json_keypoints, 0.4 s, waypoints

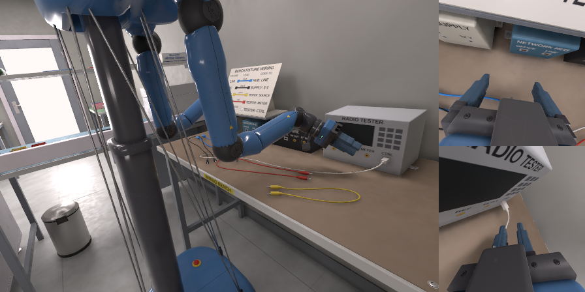R 503 -421 97, 30 -83 -47, -29 -55 78, 24. L 477 220 88, 41 0 -91, 0 -100 0, 94. Base. Camera -254 -742 403, 52 79 -33, 81 -58 -11
{"right": {"points": [467.3, -321.4, 154.4, 509.5, -408.7, 80.4, 496.8, -432.8, 114.5]}, "left": {"points": [428.0, 220.8, 198.1, 476.6, 163.5, 88.5, 477.0, 277.5, 88.4]}, "base": [0.0, 0.0, 0.000]}

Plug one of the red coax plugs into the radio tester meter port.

{"right": {"points": [439.3, -304.6, 186.7, 482.1, -371.8, 94.3, 457.3, -401.5, 114.8]}, "left": {"points": [428.0, 220.9, 198.0, 476.7, 163.6, 88.5, 477.1, 277.6, 88.4]}, "base": [0.1, 0.0, 0.000]}
